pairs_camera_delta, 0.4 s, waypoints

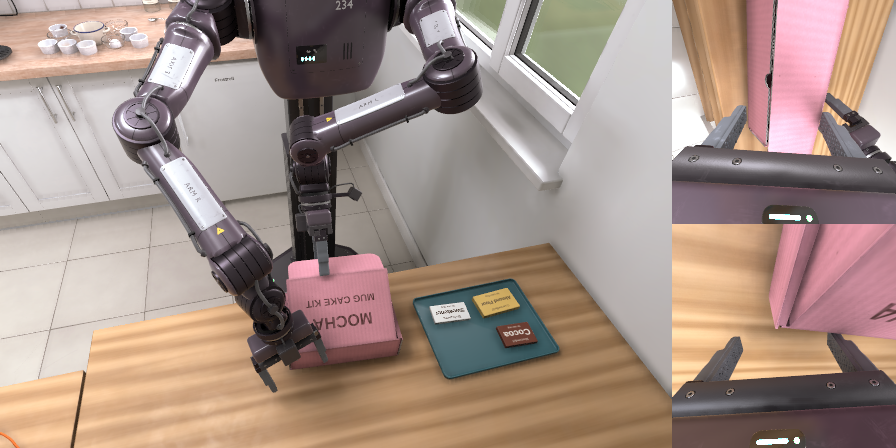R -74 284 814, 25 78 58, 87 -44 23, 100. L -31 86 904, 9 98 16, 14 14 -98, 86. Base. Camera 849, 2 -69 -73

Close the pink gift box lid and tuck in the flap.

R: position x=+0 y=+0 z=+0 rotation rx=-0.1 ry=+0.0 rz=+0.0 | L: position x=+1 y=-16 z=-13 rotation rx=+26.1 ry=-3.0 rz=+3.5 | base forward=+0 left=+0 turn_left=+0.0
